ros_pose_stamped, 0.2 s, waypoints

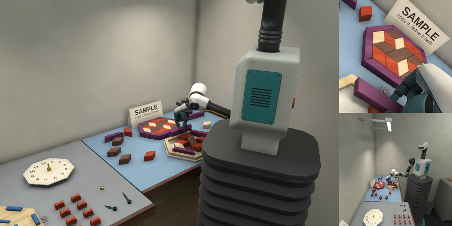R 367 -350 76, -7 5 -100, 88 -47 -9, 7, tips 15 31 124, 16 61 125, 6 45 63, -10 43 56, -22 41 51. Base. Camera -64 926 730, 33 -86 -39, -93 -37 2
pose: {position: {x: 0.3671, y: -0.3502, z: 0.0761}, orientation: {x: -0.857, y: -0.513, z: 0.019, w: 0.039}}
gripper: {position: 0.0068}
thumb: {thumb_x: 0.0151, thumb_y: 0.0309, thumb_z: 0.1241}
index: {index_x: 0.0157, index_y: 0.0606, index_z: 0.1253}
middle: {middle_x: 0.0065, middle_y: 0.0448, middle_z: 0.0628}
ring: {ring_x: -0.0099, ring_y: 0.0431, ring_z: 0.0556}
little: {little_x: -0.0216, little_y: 0.0413, little_z: 0.0510}
base: {forward: 0.0000, left: 0.0000, turn_left: 0.000}

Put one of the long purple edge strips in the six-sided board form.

pose: {position: {x: 0.3679, y: -0.3507, z: 0.0759}, orientation: {x: -0.857, y: -0.513, z: 0.019, w: 0.039}}
gripper: {position: 0.0000}
thumb: {thumb_x: 0.0161, thumb_y: 0.0421, thumb_z: 0.1211}
index: {index_x: 0.0176, index_y: 0.0504, index_z: 0.1225}
middle: {middle_x: 0.0064, middle_y: 0.0443, middle_z: 0.0630}
ring: {ring_x: -0.0102, ring_y: 0.0426, ring_z: 0.0557}
little: {little_x: -0.0211, little_y: 0.0408, little_z: 0.0515}
base: {forward: 0.0001, left: 0.0000, turn_left: 0.000}
